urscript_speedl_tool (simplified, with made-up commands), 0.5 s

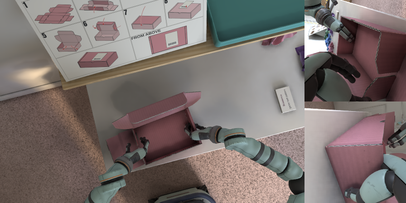R 159 1164 13, -23 82 52, -94 -4 -34, 3, tips 12 32 103, 17 47 105, 4 48 104. L -62 1099 -55, -17 84 52, -95 -1 -30, 37, tips 12 -14 104, 18 -65 105, 4 -64 105. Base. Camera 1184, 0 100 9, 100 0 0

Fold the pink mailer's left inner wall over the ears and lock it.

right: speedl(in_tool([0.000, 0.000, 0.000, 0.00, 0.00, 0.00]), a=5)
right: rq_move(255)
right: set_thumb([0.000, 0.000, 0.000])
right: set_index([0.000, 0.000, 0.000])
right: set_middle([0.000, 0.000, 0.000])
left: speedl(in_tool([-0.006, 0.146, -0.078, 0.14, 0.31, -0.18]), a=5)
left: rq_move(88)
left: set_thumb([0.000, 0.006, 0.000])
left: set_index([0.000, -0.005, 0.000])
left: set_middle([0.000, -0.006, 0.000])
set_base([0.000, 0.000, 0.000])
